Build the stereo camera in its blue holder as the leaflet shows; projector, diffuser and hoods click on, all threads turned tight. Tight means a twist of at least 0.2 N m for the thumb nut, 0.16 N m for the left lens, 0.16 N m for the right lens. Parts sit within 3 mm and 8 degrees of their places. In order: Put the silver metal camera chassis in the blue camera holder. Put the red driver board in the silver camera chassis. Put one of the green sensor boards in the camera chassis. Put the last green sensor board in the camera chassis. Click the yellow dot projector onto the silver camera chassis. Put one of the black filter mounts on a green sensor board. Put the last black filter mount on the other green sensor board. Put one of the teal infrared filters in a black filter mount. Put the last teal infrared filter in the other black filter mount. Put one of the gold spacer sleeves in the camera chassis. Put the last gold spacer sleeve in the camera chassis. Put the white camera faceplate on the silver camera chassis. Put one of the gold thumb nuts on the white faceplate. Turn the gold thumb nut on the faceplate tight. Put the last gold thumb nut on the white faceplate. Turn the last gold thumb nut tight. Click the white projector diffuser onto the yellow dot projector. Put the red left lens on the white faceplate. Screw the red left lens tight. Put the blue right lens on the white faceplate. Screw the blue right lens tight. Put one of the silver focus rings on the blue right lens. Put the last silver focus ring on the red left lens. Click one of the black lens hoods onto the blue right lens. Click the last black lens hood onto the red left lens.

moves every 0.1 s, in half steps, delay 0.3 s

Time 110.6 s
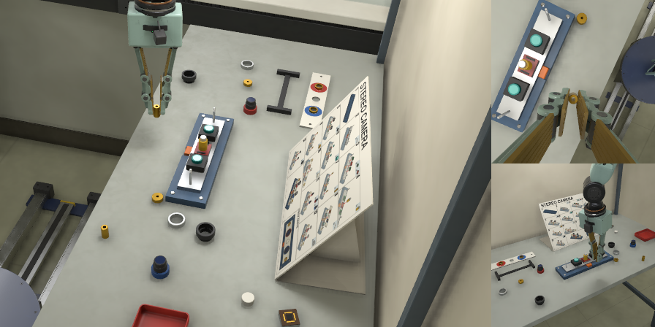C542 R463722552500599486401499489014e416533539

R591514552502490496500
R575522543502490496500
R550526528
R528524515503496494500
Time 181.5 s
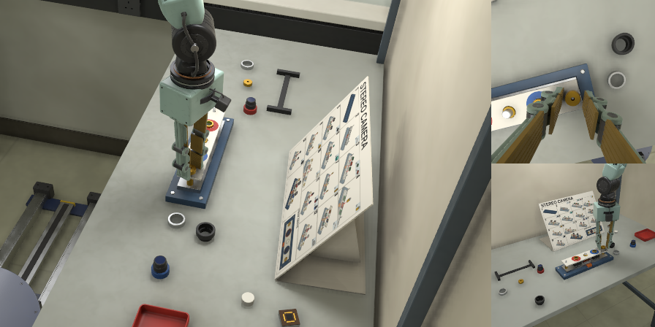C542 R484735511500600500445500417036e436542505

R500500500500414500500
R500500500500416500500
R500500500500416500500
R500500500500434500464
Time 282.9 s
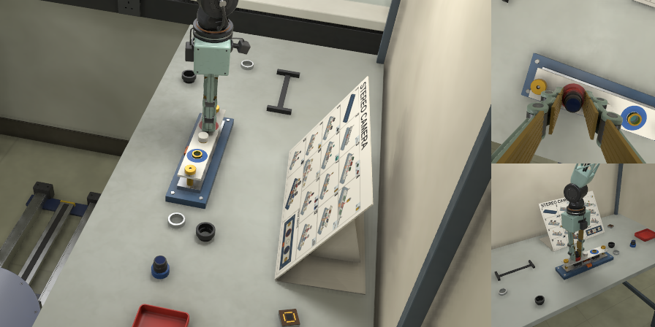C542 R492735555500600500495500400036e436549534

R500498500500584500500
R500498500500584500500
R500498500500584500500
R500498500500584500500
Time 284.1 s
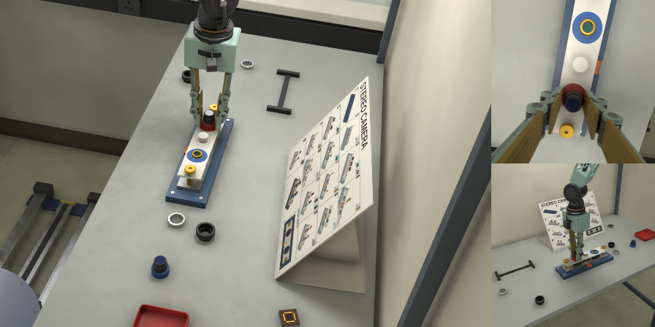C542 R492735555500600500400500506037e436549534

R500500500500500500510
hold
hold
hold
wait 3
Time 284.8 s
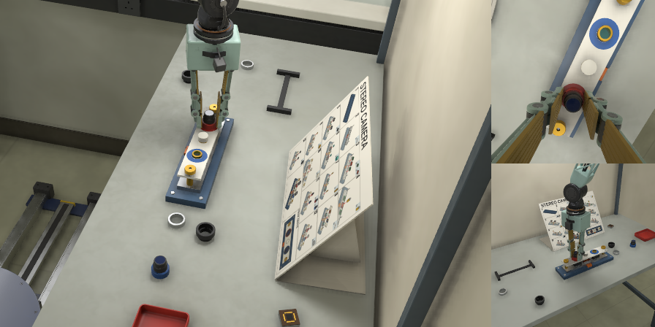C542 R492735555500600500401500489036e436549534

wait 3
R500488500
R500472500500498500507
R497446494500496500500
R495430483500492500500
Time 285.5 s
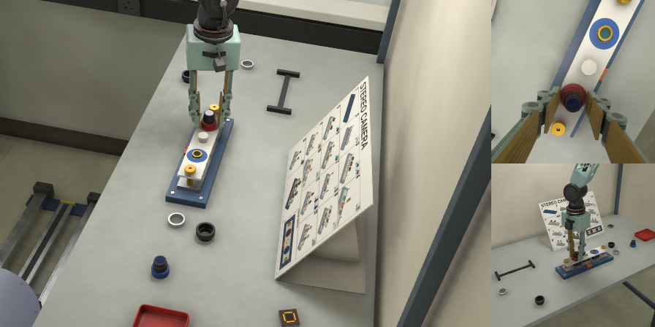C542 R492735555500600500401500489046e436549534

R491436449500482500500
R484458414500470500500
R480482393500466503500
R478492387500466503500
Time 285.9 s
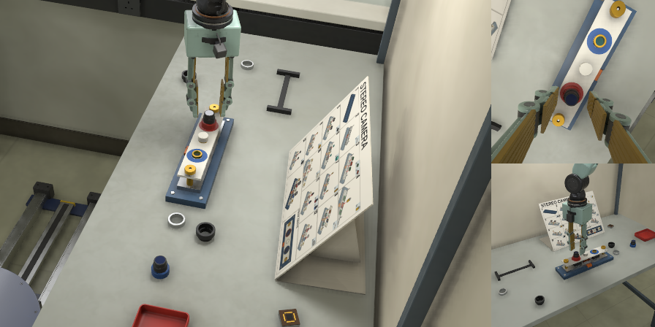C542 R492723553501600500401501484053e430542531

R478500387499466501500
R479502389497466500500
R479500389497466500500
R478502387496466501500
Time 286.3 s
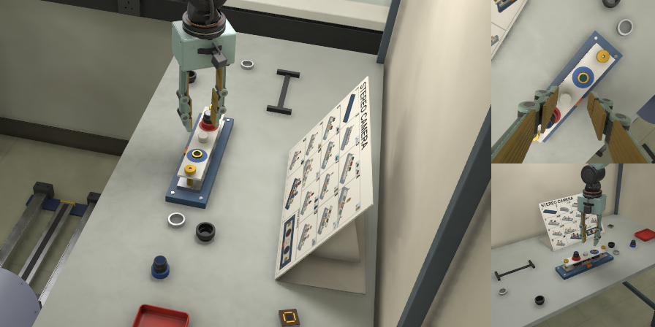C542 R488719531501600501408501461053e426535518

R478502387496466501500
R478500387496466501500
R478500387496466501500
R478502387496466501500
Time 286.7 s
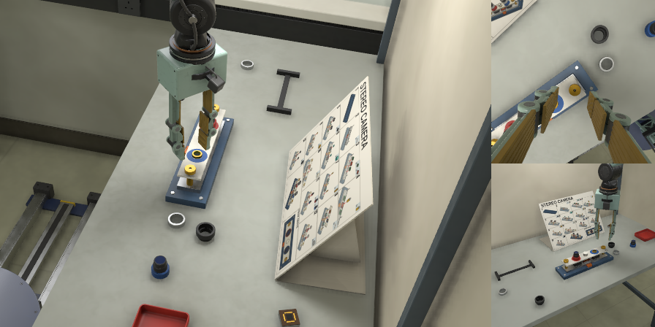C542 R483719508501600502421502439053e425532503

R479502389496466501500
R478504387496466501500
R478508387496466501500
R479518392496466501500
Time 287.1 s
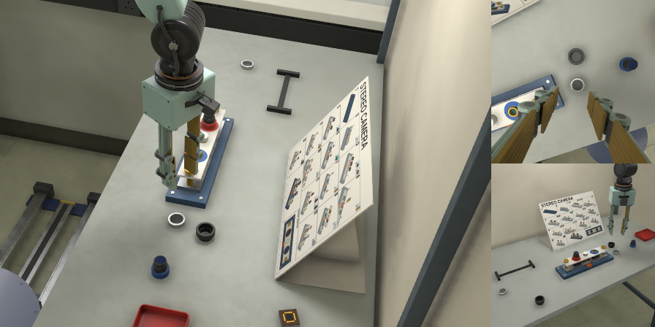C542 R479719485501600502438502421053e423530488

R481538400496466501500
R482558413496466501500
R488572437494470500500
R493574463494474500500
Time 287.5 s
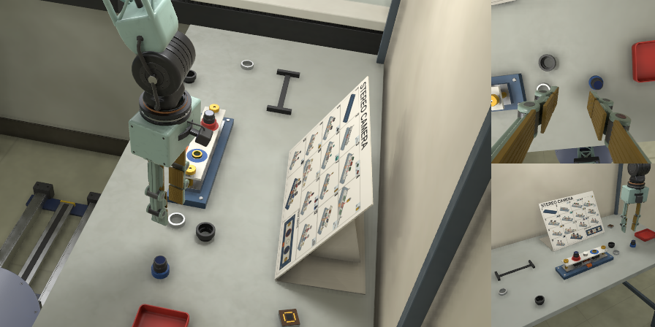C542 R475721462501600502460503409053e422531473

R496558484494482500500
R500538494
R500516500497498500500
hold
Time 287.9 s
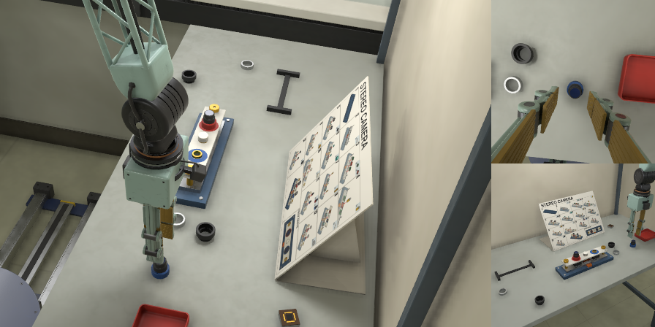C542 R473735451500600502479502402053e430539462

hold
hold
R500516500
R500532500
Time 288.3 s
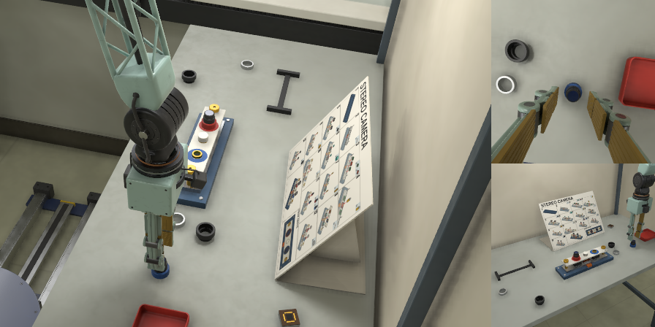C542 R473739451500600501481501402053e434543461

R500550500
R499556499
R497548500
R500530500499500499500
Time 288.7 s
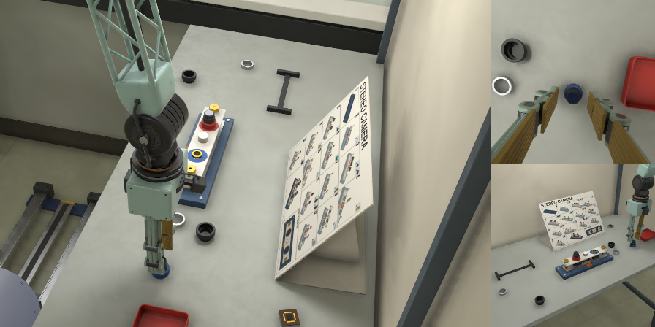C542 R473743451500600501481501402053e436545461

R499512501
hold
hold
R500498500500500500460
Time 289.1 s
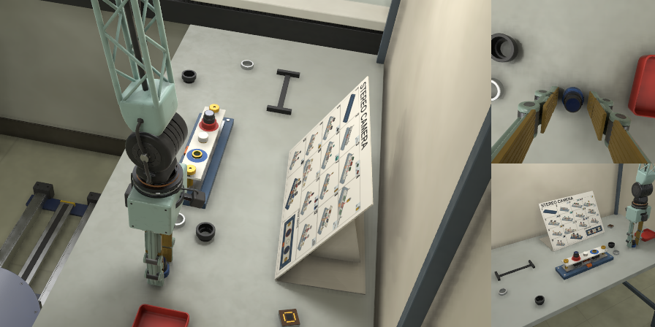C542 R472751451500600500481500402053e443553459

R500500500500500500460
R500500500500500500460
R500500500500500500460
hold
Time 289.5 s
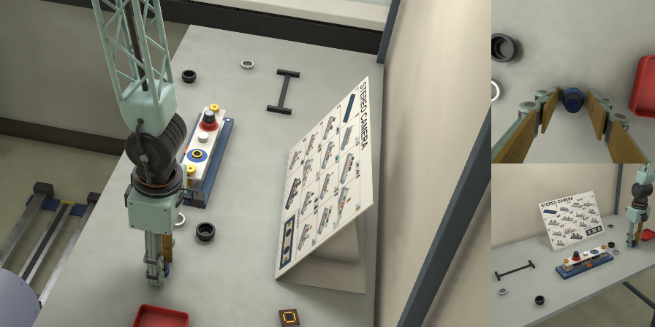C542 R472752451500600500481500402047e443553459

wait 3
R500488500500498500500
R501472501500496500500
R500442506499490501500
R502420514496482501500
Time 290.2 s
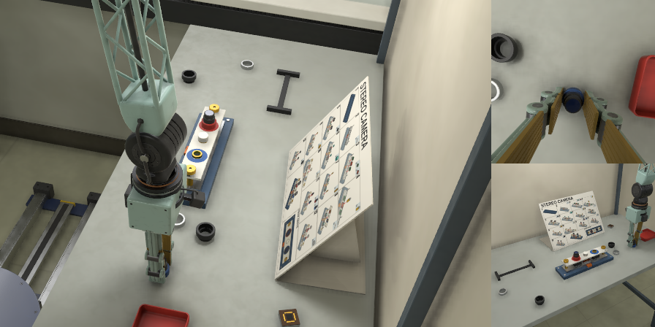C542 R472752451500600500482500402036e443553459

R506404533496476501500
R509406554496474501500
R515428578497472503500
R520452598497472503500
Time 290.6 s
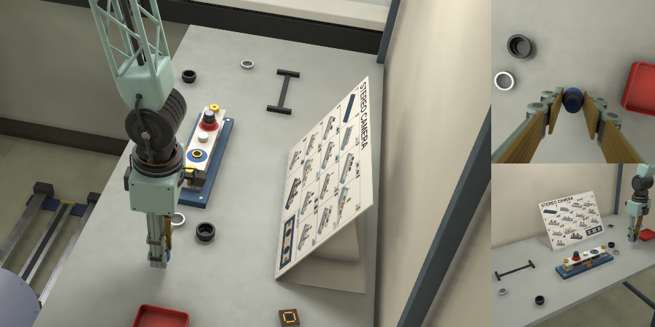C542 R473741452501600499489499401036e436544463

R524478611497472503500
R522492616499472501500
R522500616499472499500
R521502617501472499500
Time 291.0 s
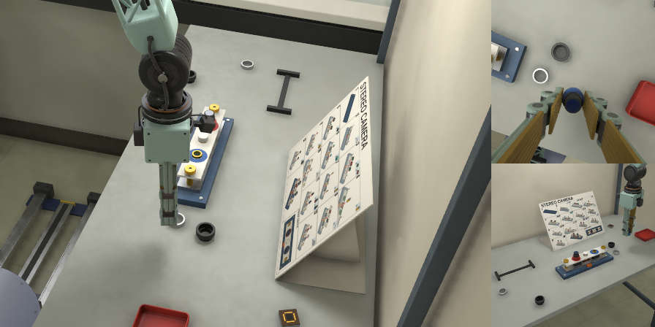C542 R476725469501600495511495401036e426533478

R521502617501474499500
R522502616501472499500
R522504616500472497500
R524508614500472497500
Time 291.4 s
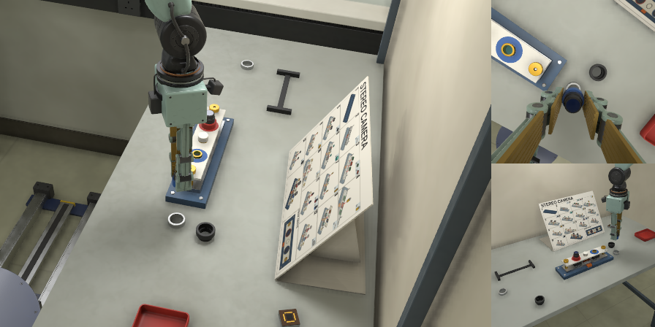C542 R480724493502600492530492405036e427533496

R520518601500476497500
R515526584501480499500
R509528554503486497500
R503526527504492499500
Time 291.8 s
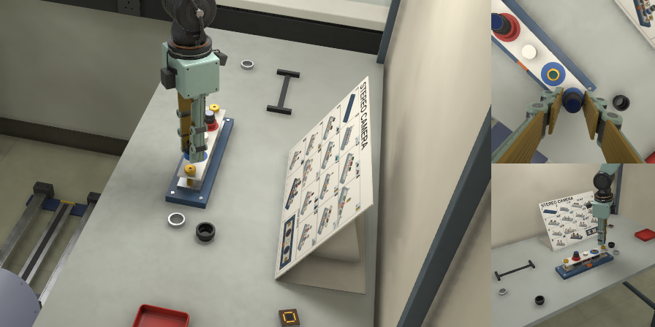C542 R484725514504599490546489412036e428535512

R501514507504496499500
R500506500
hold
hold
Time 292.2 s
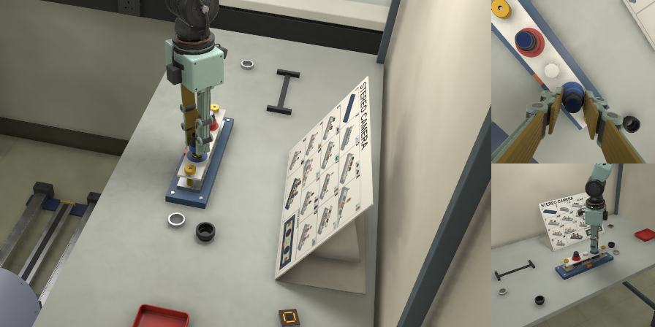C542 R486730527506599490555488418036e431540521

hold
R499504501
R499510501
R499512501
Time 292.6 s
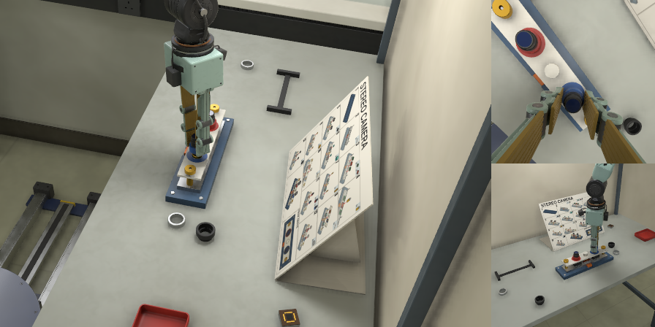C542 R486731527506599491556489418036e431540521

R500510500
R500508500
R500508500
hold
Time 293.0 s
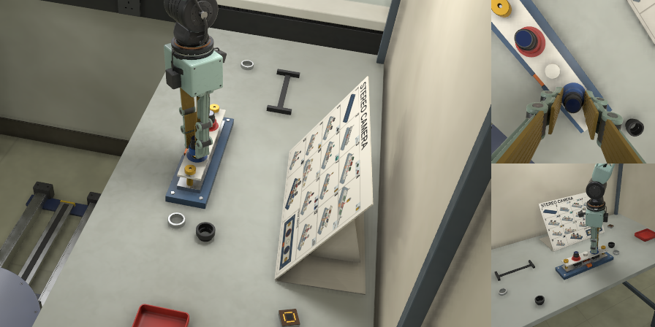C542 R486732527506599491556489418036e432541521

R501502499
R503502497
R504502496
R502502496503500500500
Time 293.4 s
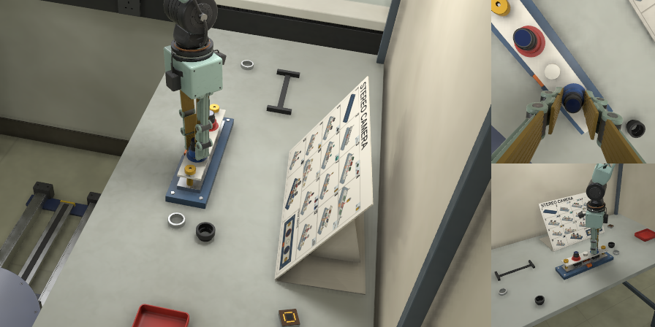C542 R486734527506599491556489418036e433542522

R502502496507500505500
R502504496511500506500
R503506497514500509500
R503506497511500506500
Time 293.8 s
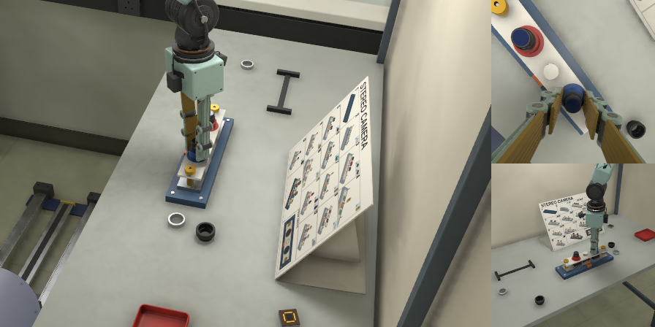C542 R487734526506600492556490418036e434542521

hold
hold
hold
R500504500500534500500
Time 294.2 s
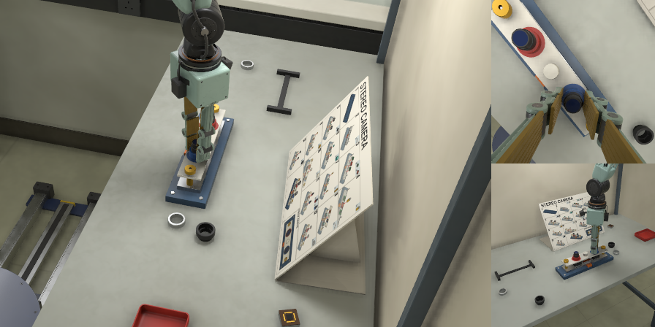C542 R487734526500600501556501417037e436543515

R500504500500568500500
R500504500500586500500
R500504500500586500500
R500504500500586500500
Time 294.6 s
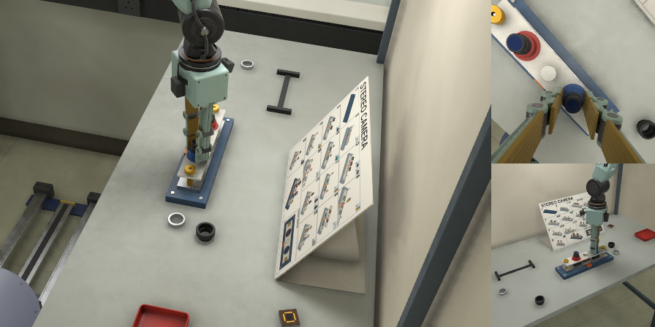C542 R487734526500600500542500409036e436544515

R500504500500584500500
R500504500500584500500
R500504500500586500500
R500504500500586500500
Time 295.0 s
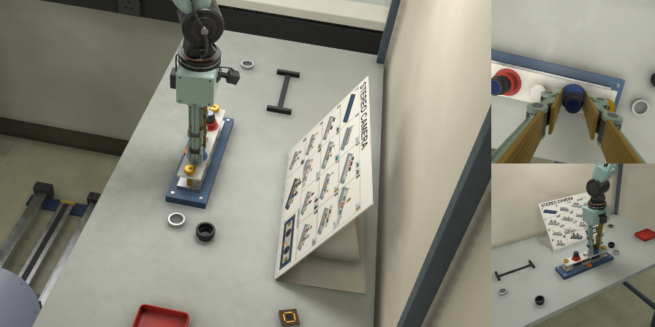C542 R487734526501600500482500402036e436543515

R500502500500586500500
R500502500500584500500
R500502500500584500500
R501502501500584500500
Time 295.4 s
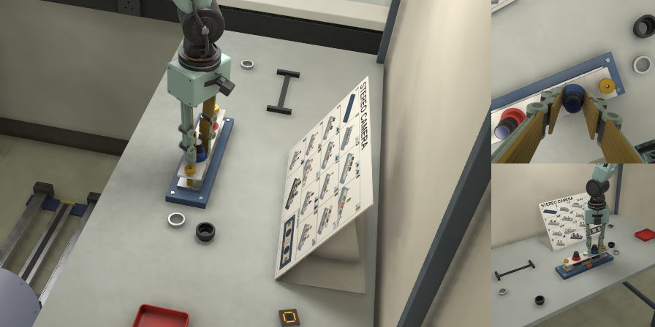C542 R487735526501600499429500430036e436544516

R501502501500586500500
R501502501501586499500
R501502501501584499500
R501502501501584499500
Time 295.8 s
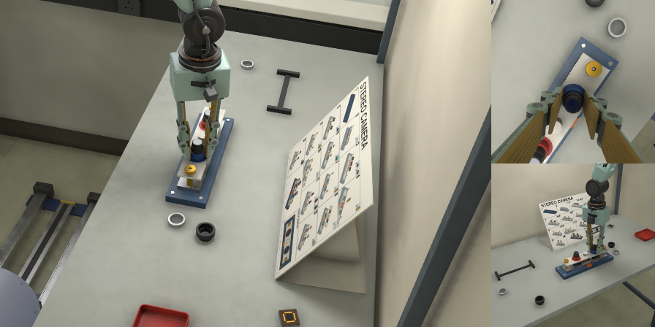C542 R487735526500600499401500484036e436544516

R501502501500584500500
R501502501500584500500
R501502501501584499500
R501502501501584499500
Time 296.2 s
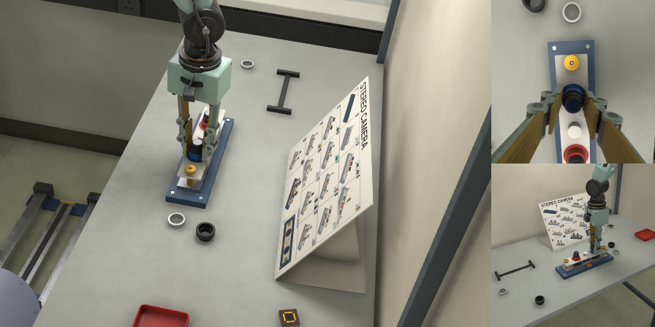C542 R487735526500600499410500544036e436544516

R501502501500570500510
R501502501500538500500
hold
hold
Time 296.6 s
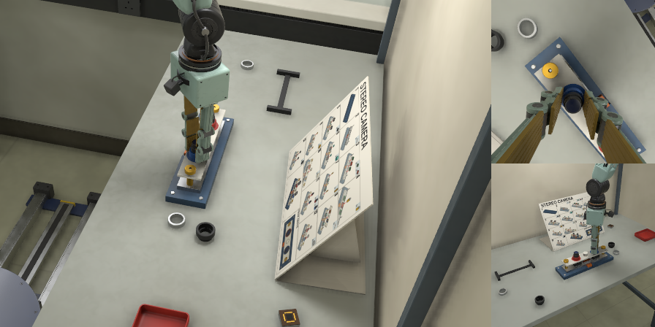C542 R487735526500600500445500584036e437544515

hold
hold
R500500500500466500500
R500500500500430500500
R500500500500414500500
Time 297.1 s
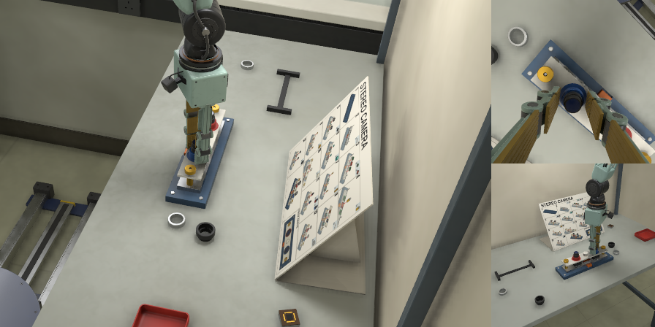C542 R487735526500600500460500592047e437544515

R500500500500416500500
R500500500500416500500
R500500500500414500500
R500500500500416500500
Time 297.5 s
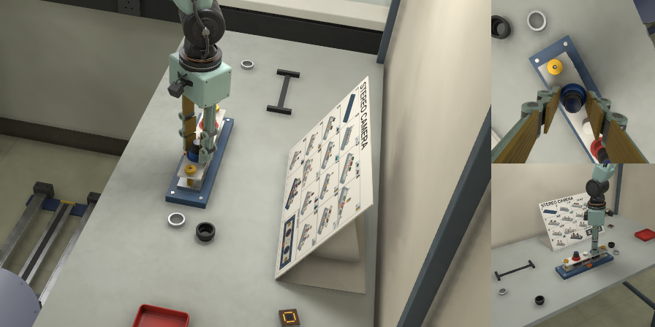C542 R487735526500600500433500574047e437544515

R500500500500416500500
R500500500500416500500
R500500500500416500500
R500500500500416500500
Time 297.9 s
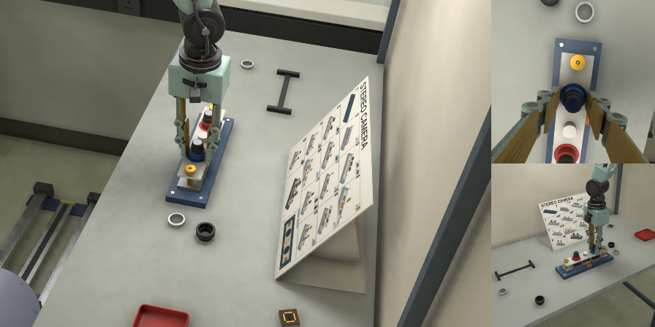C542 R487735526500600500401500514047e437544516

R500500500500416500500
R500500500500416500500
R500500500500416500500
R500500500500416500500
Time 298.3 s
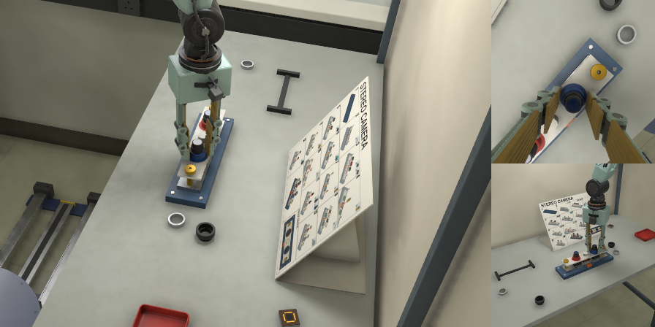C542 R487735526500600500408500462047e437544516

R500500500500416500500
R500500500500416500500
R500500500500414500500
R500500500500414500500
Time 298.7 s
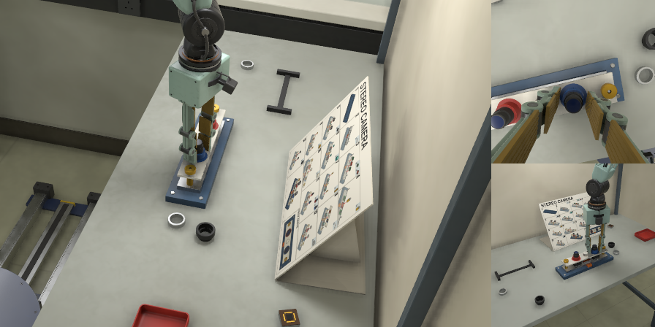C542 R487735526500600500454500411047e437544516

R500500500500416500500
R500500500500416500500
R500500500500416500500
R501500499500416500500
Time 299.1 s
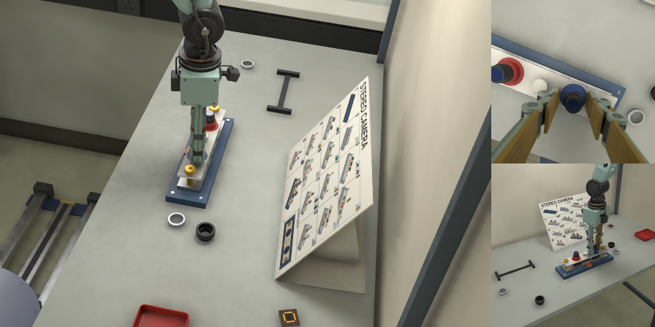C542 R487735526500600500514500401047e437544515

R501500499500416500500
R500500500499416499500
R499500501499416499500
R499500501500416500500
